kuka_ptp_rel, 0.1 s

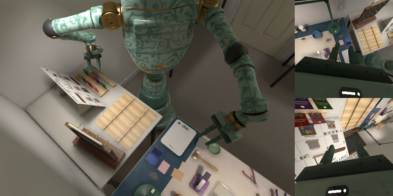R joints 2 84 -127 115 57 108 -39, 14 -424 233, 79 4 -61, 23 90 36, 62. L joints 84 13 -58 37 121 -98 154, 643 98 483, 14 -57 -81, -97 -23 0, 30. Torso joints 530. Base. Camera 817 -158 1156, -50 6 -87, 12 99 0

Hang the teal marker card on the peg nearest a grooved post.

R: PTP_REL {A1 -0.53, A2 -0.19, A3 0.33, A4 -0.22, A5 -0.28, A6 0.71, A7 -0.64}
L: PTP_REL {A1 0.05, A2 -0.09, A3 0.00, A4 -0.18, A5 0.00, A6 -0.02, A7 -0.07}
